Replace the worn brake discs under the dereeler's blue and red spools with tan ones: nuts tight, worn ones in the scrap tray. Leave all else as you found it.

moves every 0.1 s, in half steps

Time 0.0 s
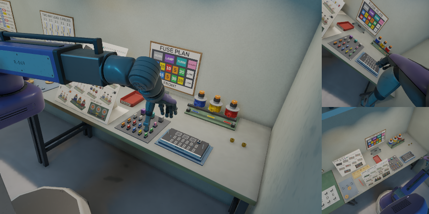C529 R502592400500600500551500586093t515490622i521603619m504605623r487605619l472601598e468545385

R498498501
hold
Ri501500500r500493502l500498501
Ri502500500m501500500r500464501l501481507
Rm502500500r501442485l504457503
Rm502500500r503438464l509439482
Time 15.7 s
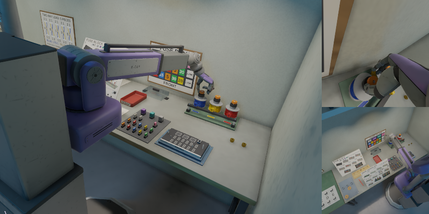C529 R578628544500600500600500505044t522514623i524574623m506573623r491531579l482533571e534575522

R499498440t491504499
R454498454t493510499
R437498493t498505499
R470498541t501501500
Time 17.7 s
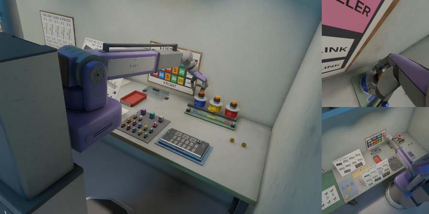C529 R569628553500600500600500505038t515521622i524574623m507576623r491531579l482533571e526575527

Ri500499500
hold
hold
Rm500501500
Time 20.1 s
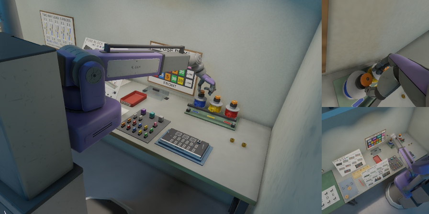C529 R580627539500600500600500505041t516517623i524573623m506574623r491531579l482533571e535574517

R437500469t495510498
R445498516t500503499
R485498559t502500500
R494498582
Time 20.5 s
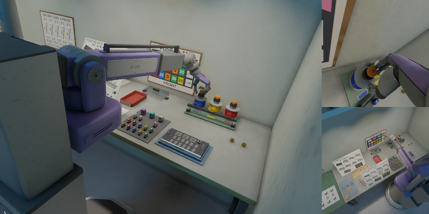C529 R572627544500600500600500505040t514522622i523579623m506575623r491531579l482533571e527574518

R486500581
R520500547i500495500
R564498504i500499500m501491499
R552496466m500498500
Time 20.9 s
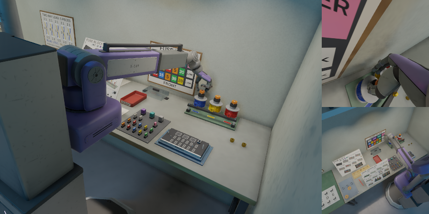C529 R578627551500600499600500505036t515521622i524573623m506573623r491531579l482533571e533574528

R513496445i500501500
R505496438m500501500
R513498435t493501500
R480500446t491508499
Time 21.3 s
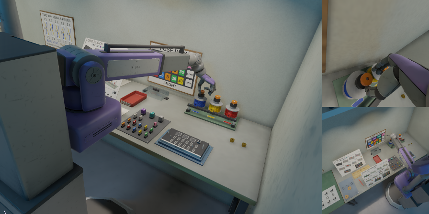C529 R580627539500600500600500505041t515518622i524574623m506574623r491531579l482533571e534574517

R438500470t496509499
R445498516t500502500
R484498557
R493498581t502499500
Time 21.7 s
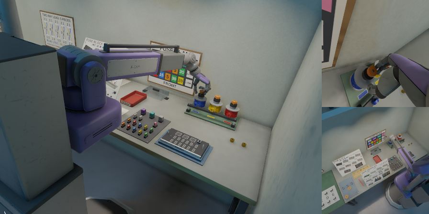C529 R572627544500600500600500505040t514522622i523580623m506575623r491531579l482533571e527574518

R486500581i501494500
R520500547i500495500m500493499
R566498503i500499500m500492499
R554496465m500498500
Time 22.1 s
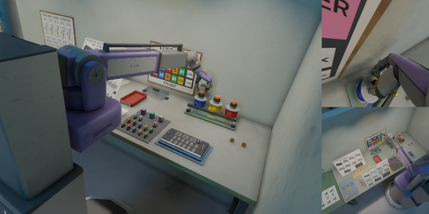C529 R579627551500600499600500505037t515521622i524573623m506573623r491531579l482533571e533574528

R514496444
R505496438m500501500
R518498441t494504500
R495498486t496509499
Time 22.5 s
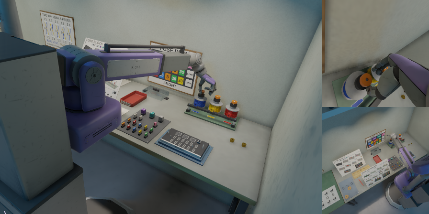C529 R580627539500600500600500505040t514519622i524574623m507574623r491531579l482533571e535574517

R463498528t499507499
R463496531t501502499
hold
Rt501499500
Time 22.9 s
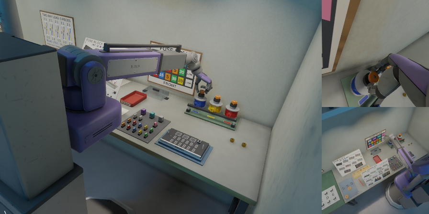C529 R575627544500600500600500505036t514523622i524574623m507574623r491531579l482533571e530574521

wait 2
Rt500501500i500498500m500498500
Rt500504500i500495500m500495500
Ri500494500m500495500
Rt500504500i500494500m500495500
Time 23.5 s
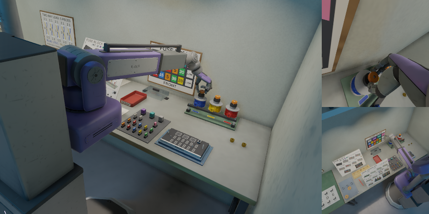C529 R575627544500600500600500505028t515525622i524569623m507569623r491531579l482533571e530574521

Rt500503500i500494500m500495500
Rt500504500i500494500m500495500
Rt500499500i500499500m500494500
Rt501506499i499495499m500497499r500500498l500500499
Rt502513496i499492498m499495497r500499496l501499496
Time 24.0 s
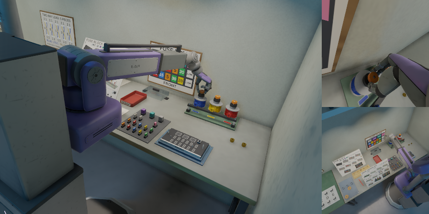C529 R575627544500600500600500505025t515526622i524566623m507566624r491531578l482532570e531574521

Rt502519494i498489497m499492496
Rt502515495i499490498m499493497r500499496l502499496
R499496498t502511497i499492498m500495498r500499496l502500496
R499492498500496500500r500499496l502500496
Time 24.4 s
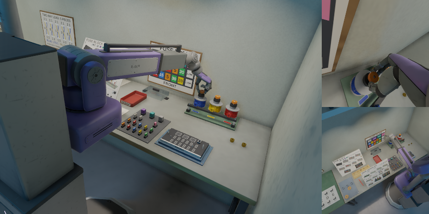C529 R575627544500600500600500506023t514527621i524566623m506565623r492530573l483531564e530574521

R499492498500472500500r500499496l501499496
R499492498502448499500t502513496i498490498m500494498r500499496l501499496
R497490500502436499500t501515495m500493498r500499496l500499496
R498490501500436500500t499517494i498488497r500499496
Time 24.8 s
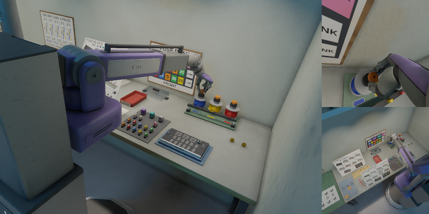C529 R575626544500600499591500541023t515528621i524566623m506565623r492529569l484530559e532573513

R500492500501438502500m500493497r500499496l500500498
R500490497503444500500t502516495m500492497r500500496l500501498
R499486498503462500500i499489498
R499482498500480500500
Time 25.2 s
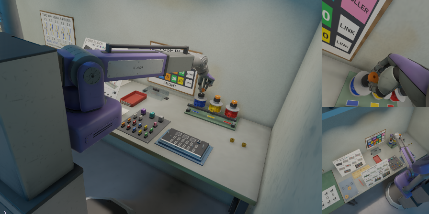C529 R575623545500600500572500569022t514528621i524566623m506565623r492528566l483531556e538571506

R499480498500492500500t502514496i499490498m500494498r500500497
R498478497t502511497i499492498m500495498
hold
R500494497r500501498
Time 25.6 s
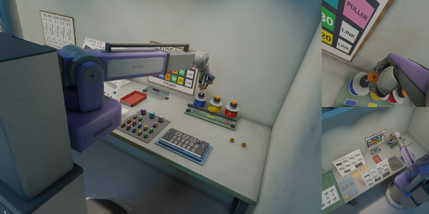C529 R575620544501600500570500571023t515527622i524566623m506565622r492528564l483531556e538568506

R502498499
hold
R499494498
R497478500
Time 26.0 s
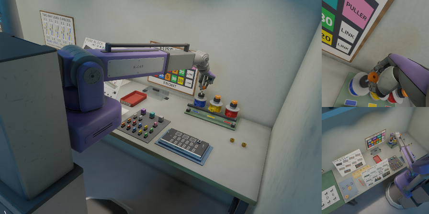C529 R575620544500600500571500571023t515527622i524566623m506565622r492529564l483531556e539568506

R490468502500496500500
R466486514500484500500
R443518527500472500500
R426554537500462500500
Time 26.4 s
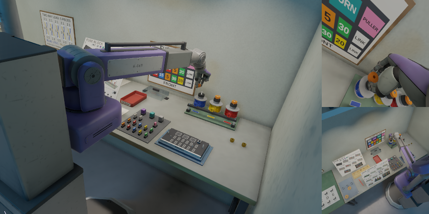C529 R566620549501600500560500580023t515527622i524566623m506565622r492529564l483531556e535567507

R420580539501460502500t502513496i498491498
R418590540501458502500t502515495i498490498
R421590538501460502500t502516495i498489498m500494498
R432592532501466502500t502517495m500493498
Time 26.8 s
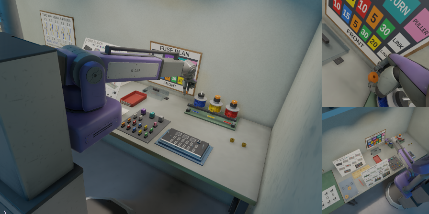C529 R550639557501600500534500594023t515527621i524566623m506565622r492529564l483531556e527582511

R448590524501474502500
R469576515500484500500
R486556505500492500500
R497536500
